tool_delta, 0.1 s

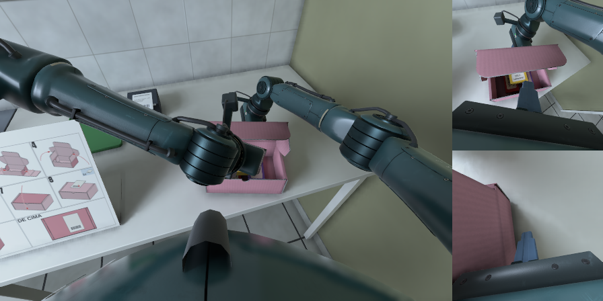R 42 518 510, -39 92 1, -7 -4 100, 0. L 40 356 307, 30 70 65, 91 0 -42, 0. Base. Head -4 49. Camera 1397, 0 76 65, 100 0 0

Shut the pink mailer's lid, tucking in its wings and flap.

R500500500500500500500 L530488490498497501500 B500500500 E500499
